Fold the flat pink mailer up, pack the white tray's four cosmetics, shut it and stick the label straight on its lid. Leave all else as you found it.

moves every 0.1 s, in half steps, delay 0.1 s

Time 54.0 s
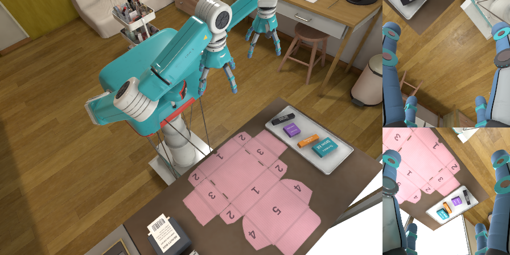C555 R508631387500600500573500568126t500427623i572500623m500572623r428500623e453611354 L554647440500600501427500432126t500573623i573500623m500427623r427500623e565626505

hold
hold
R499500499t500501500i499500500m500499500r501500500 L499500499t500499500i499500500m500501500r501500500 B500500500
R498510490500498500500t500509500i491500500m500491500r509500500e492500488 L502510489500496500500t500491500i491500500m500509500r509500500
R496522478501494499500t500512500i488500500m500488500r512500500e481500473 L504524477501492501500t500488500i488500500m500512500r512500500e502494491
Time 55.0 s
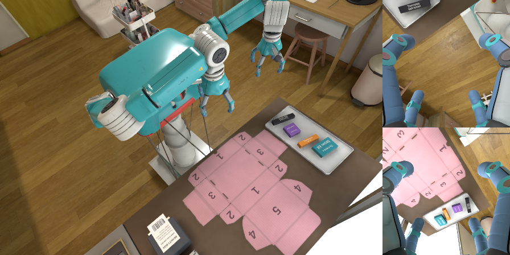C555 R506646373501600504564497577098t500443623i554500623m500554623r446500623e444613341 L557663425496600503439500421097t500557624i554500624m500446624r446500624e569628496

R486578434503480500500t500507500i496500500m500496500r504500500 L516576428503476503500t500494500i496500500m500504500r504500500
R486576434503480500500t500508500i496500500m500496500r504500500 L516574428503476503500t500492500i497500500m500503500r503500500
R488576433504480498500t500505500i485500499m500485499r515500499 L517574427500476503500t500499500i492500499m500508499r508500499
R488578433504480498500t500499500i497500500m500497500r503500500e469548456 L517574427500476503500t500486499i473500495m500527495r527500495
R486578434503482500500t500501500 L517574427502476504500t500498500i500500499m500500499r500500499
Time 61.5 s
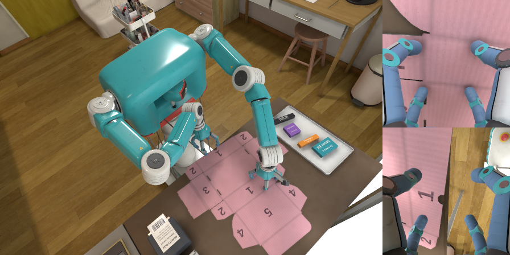C555 R492732384520595476510522597080t500453623i547500623m500547623r453500623e452670331 L548742344500600500492500400080t500547623i547500623m500453623r453500623e537659410

R499496501
hold
R499496501
hold
hold
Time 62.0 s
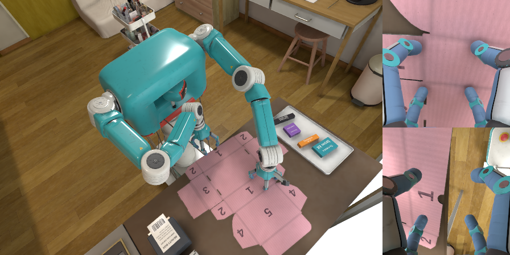C555 R491732384520595476510522597080t500453623i547500623m500547623r453500623e452670331 L548742344500600500492500400080t500547623i547500623m500453623r453500623e537659410

R497496500 L499500501
L499502501
R496498499 L497506503
R497498497 L493508505500498500500
R497498497 L486510509500496500500e494484498
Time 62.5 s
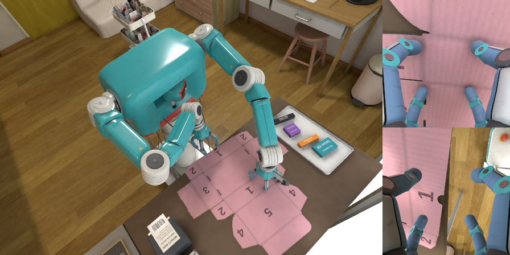C555 R491732383520595476510522597080t500453623i547500623m500547623r453500623e452670330 L548742344500600500492500400080t500547623i547500623m500453623r454500623e537659410

R496498499 L481512515500494500500r499500500e488470495
R494498498 L477512523501492499500r498500500e481462491
R497498497500498500500 L475512526501490499500e475458492
R499498499e499500499 L473510524500490500500r497500501e471460490
R497498500 L476510524500490500500e468466491
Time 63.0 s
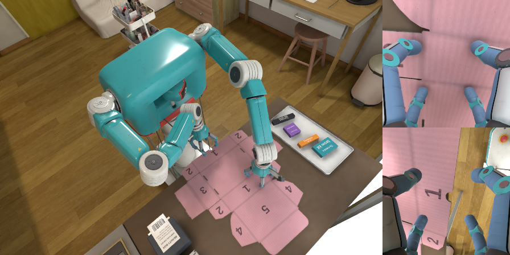C555 R490732383520595477510522597080t500453623i547500623m500547623r453500623e451670329 L542742348500600500499500400080t500547623i547500623m500454623r455500622e532648409

L483510519500492500500
L488510513r497500501
hold
Lr496500502
hold
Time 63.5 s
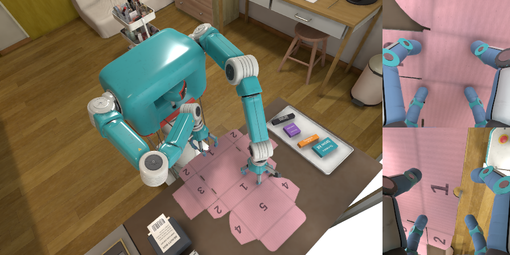C555 R490732383520595476510522597080t500453623i547500623m500547623r453500623e451670329 L540742350500600500502500400079t500547623i547500623m500454623r454500623e530645408

Lm500499501
R500498500 L498510506
L498506506m500498500r495500501
R503498500500502500500 L496500504
R504498498 L496490504500508497500r495500500
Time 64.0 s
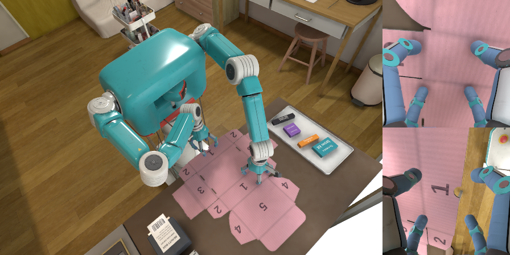C555 R490732383520595476510522597080t500453623i547500623m500547623r453500623e451670329 L540742350499600500503500400080t500547623i547500623m500453623r454500624e530644408

R506496500500502500500 L499480501500516497500m500500499
R506496500500502500500 L503476497501534499500m500501500r500500499e519498509
R506498500500502500500 L505482494501554499500r503500499e539514516
R506498500500502500500 L511490491500570500500e549530520
R503498500 L511496488500580500500e545542516
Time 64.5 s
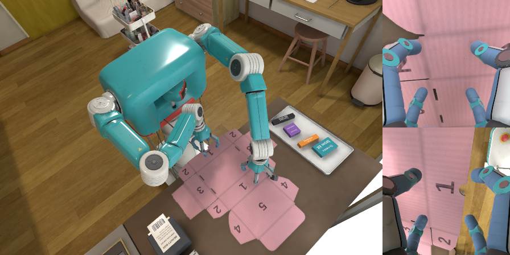C555 R492732382519595476512522597080t500453623i547500623m500547623r453500623e451670330 L541738349500600500471500404080t500547623i547500623m500453623r452500623e534644410

L511498488500584500500e529542512
L513496488500586500500e513534501
L513496488501584499500
L511498488501586499500
L511498488500584500500
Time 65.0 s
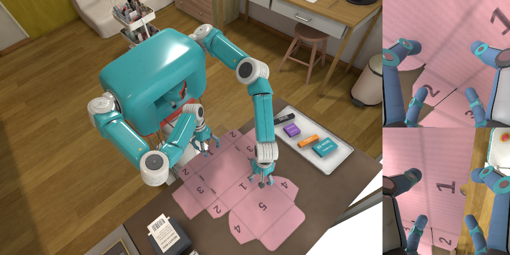C555 R492732382519595476512522597080t500453623i547500623m500547623r453500623e451670330 L545738345500600500408500461080t500547623i547500623m500453623r453500623e541655413

L512500489500578500500
L508506491500562500500
L504512496500544500500
L501518499500524500500
L500520500500510500500
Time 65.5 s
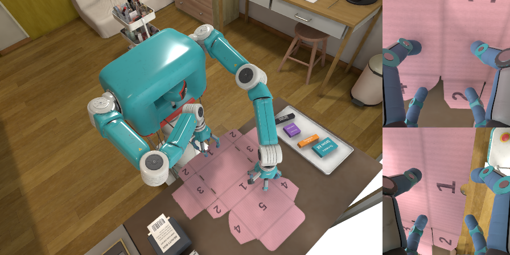C555 R492732382519595476512522597080t500453623i547500623m500547623r453500623e451670330 L548741344500600500400500509080t500547623i547500623m500453623r453500623e540660412

L500516500
L499514501
L499514501
Lr501500501
L499514501
Lr502500501
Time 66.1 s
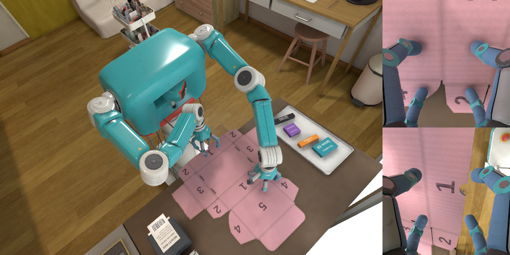C555 R492732382519595476512522597080t500453623i547500623m500547623r453500623e451670330 L548742343499600499401499511080t500547623i546500623m500453623r452500623e539663411

hold
hold
R503498500 Li501500500
hold
Lr503500501
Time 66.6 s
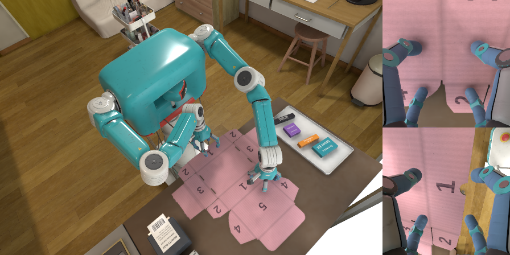C555 R492732382519595476512522597080t500453623i547500623m500547623r453500623e451670330 L548742343499600500401499511080t500547623i546500623m500453623r452500623e539664411

hold
hold
R499506499499502499500 L499516501
R499516499 Li502500501
R497528500499500499500 L499520501r504500502
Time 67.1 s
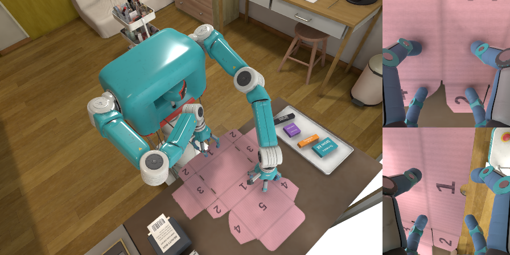C555 R492734382520595475513522597080t500453623i547500623m500547623r453500623e451671330 L548742343499600500401499511080t500547623i546500623m500453623r452500623e538664411

R499534499497498497500 L499522501
R502532494497500497500 L499524501
R506522490497500497500
R509498487
R512476484499500499500 Lr505500501
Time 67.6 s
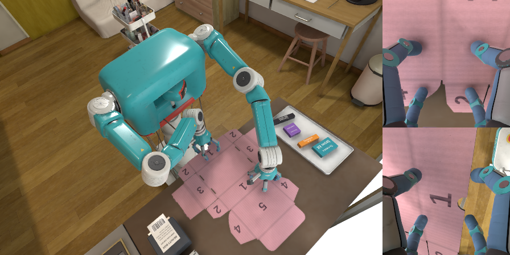C555 R492741381522594473513525596080t500453623i547500623m500547623r453500623e451675331 L548742343500600500401500511080t500547623i546500623m500453623r452500623e538664411

R513456485497500497500
R512444487496500496500 L497526503500500500500
R515430484494500495500i497500500 L497526503
R518422476493502496500i496500500m500498500 Li502500501r505500501
R526414467493502496500
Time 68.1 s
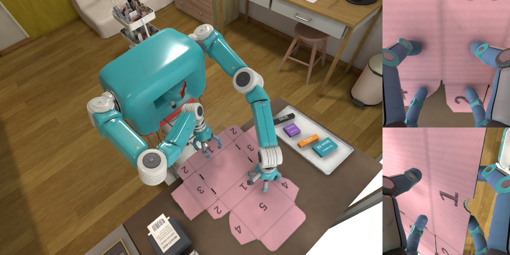C555 R495725377525592469514528595082t500453623i550500623m500549623r453500623e451664329 L548742343500600500401500510080t500547623i547500623m500453623r452500623e538664411

R532410458494500495500i495500500m500497500
R532412449494500495500i495500500 Li502500501r505500501
R531416442494500495500i495500500m500497500
R529428437494500495500i496500501
R525440436494500498500m500497501
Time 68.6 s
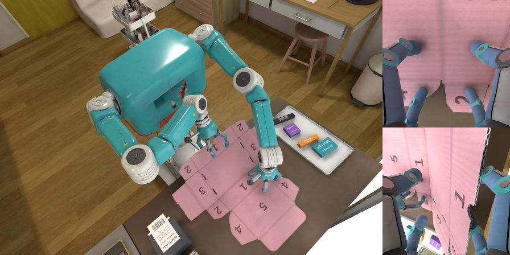C555 R502704366529589465515532594080t500453623i546500623m500547623r453500623e446652325 L548742343500600500400500510080t500547623i547500623m500453623r453500623e538664411

R518452444496500499500m500499500 Lr506500501
R513464455497500497500i499500500m500501500
R506486481m500501500
R499508510500500500500i501500500
R490532539503500503500 L497524503i503500501
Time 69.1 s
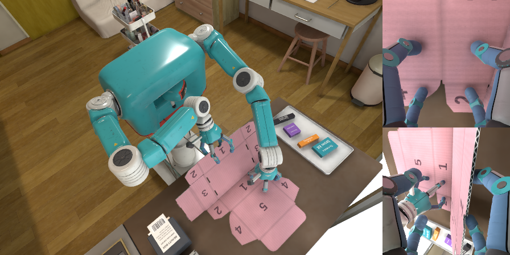C555 R505696356530588463516534593080t500453623i545500624m500547623r453500623e441646322 L548742343500600500400500510080t500547623i547500623m500453623r453500623e538664411

R482550559504500504500i501500500 L497520503
R477564565506500505500 L493504502e499488499
R475572561507500507500i500500499 L490482499
R473574551507500507500 L486446495499500501500
R471576544507500507500 L490414494496496502500i499500500r499500500
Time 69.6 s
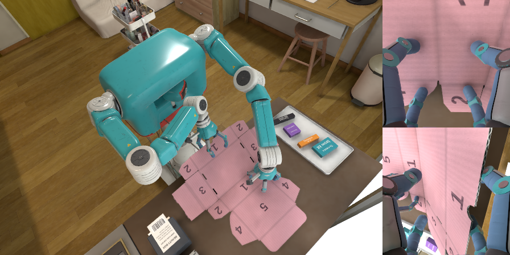C555 R500712371526591467515530594080t500453623i546500623m500547623r453500623e448654326 L546740343499600500401499511080t500547623i549500624m500453623r457500624e538662411

R474572536506498505500 L503412500489490509500i498500499r496500499
R478570528507500504500 L519428506481484521500i497500499
R482566524506500502500 L542448513472478534500
R484562521504500504500 L556462518466472542500r498500500e588494581
R486554519504500504500e503532508 L562468523463470545500e586508590
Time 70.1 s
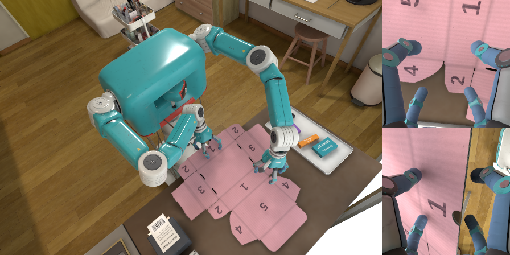C555 R494734379522594473513525596080t500453623i546500623m500547623r453500623e451670329 L554720343479595478403477495080t500547623i547500623m500453623r454500623e555649425

R487542515503500503500 L561470522463470545500e573520589
R488522513501500501500 L559470521463470545500e564542584
R489502512501500501500 L555474517465472539500e552560581
R492478509503500503500 L543480514475478528500e535556560
R496462502504500504500 L526484510484486518500
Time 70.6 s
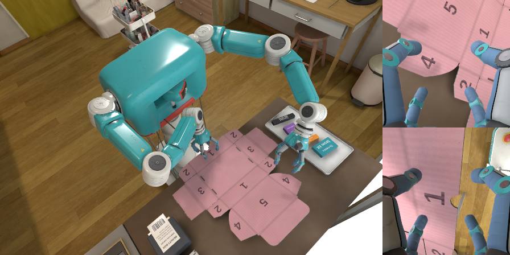C555 R491738383520595475513523597080t500453623i546500623m500547623r453500623e451673331 L569713347459571443421441484080t500547623i547500623m500453623r453500623e571659447

R491462484504500504500 L510492504492494509500
R481468464506500505500
R470482441509500508500 L497498500
R460492422512500508500 L497496500500500500500
R453500408512500508500
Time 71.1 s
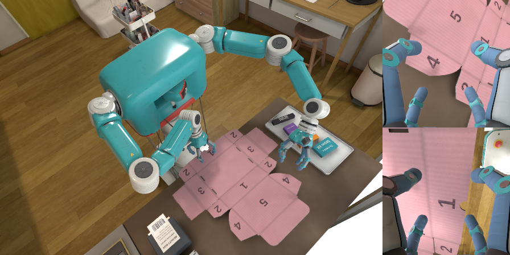C555 R485732370514597482511516598080t500453623i546500623m500547623r453500623e438668319 L571712348457567439424437484080t500547623i547500623m500453623r453500623e571661449

R450504405512500511500
R450502405512500511500
R452502407510500509500 L499498501
R452502407510500509500
R453502408510500509500
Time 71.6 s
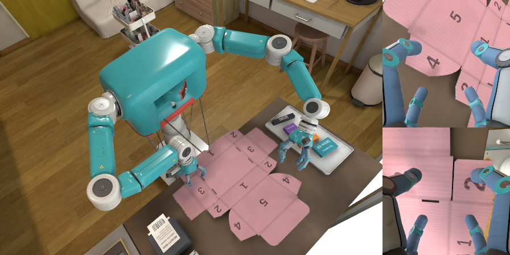C555 R472733344506600493510506599080t500453623i546500623m500547623r453500623e410664308 L571712348457567439424437484080t500547623i547500623m500453623r453500623e571661448

R458504417510500509500
R466506433509500508500
R479512457
R489518479501500501500
R495522493
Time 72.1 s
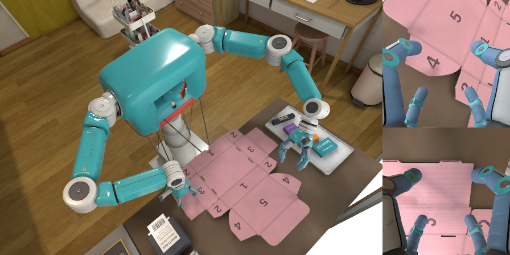C555 R465736329500600500510500599080t500453623i546500623m500547623r453500623e398662307 L571712348457567439424437484080t500547623i547500623m500453623r453500623e571661448

R497526500
R499522501
R499512501
R499510501r500500501
hold
